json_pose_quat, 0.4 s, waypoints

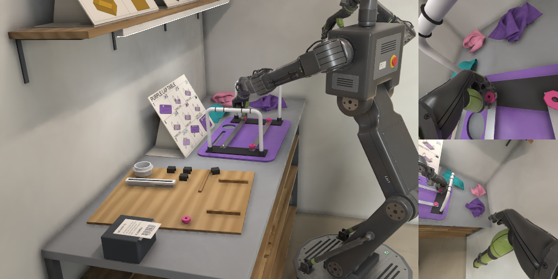R 352 -346 410, -1 0 -100, 100 -1 -1, 96, tips 15 -12 123, 21 106 124, 4 106 125, -13 107 122, -28 104 102. L 643 -14 42, -1 0 -100, -84 55 0, 5, tips 1 -31 125, 28 -58 125, 7 -45 70, -10 -42 62, -21 -41 56. Base. Camera -748 1549 742, 68 -64 -36, -70 -71 -5
{"right": {"position": [0.352, -0.346, 0.410], "rotation": [0.003, -0.709, -0.705, 0.003], "gripper": 0.096, "thumb": [0.015, -0.012, 0.123], "index": [0.021, 0.106, 0.124], "middle": [0.004, 0.106, 0.125], "ring": [-0.013, 0.107, 0.122], "little": [-0.028, 0.104, 0.102]}, "left": {"position": [0.643, -0.014, 0.042], "rotation": [0.003, 0.476, -0.879, 0.001], "gripper": 0.005, "thumb": [0.001, -0.031, 0.125], "index": [0.028, -0.058, 0.125], "middle": [0.007, -0.045, 0.070], "ring": [-0.010, -0.042, 0.062], "little": [-0.021, -0.041, 0.056]}, "base": [0.000, 0.000, 0.000]}

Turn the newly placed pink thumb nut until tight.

{"right": {"position": [0.353, -0.346, 0.410], "rotation": [0.002, -0.709, -0.705, 0.002]}, "left": {"position": [0.644, -0.014, 0.041], "rotation": [0.003, 0.482, -0.876, 0.000], "gripper": 0.014, "thumb": [0.003, -0.025, 0.125], "index": [0.026, -0.068, 0.126], "ring": [-0.010, -0.042, 0.060]}}
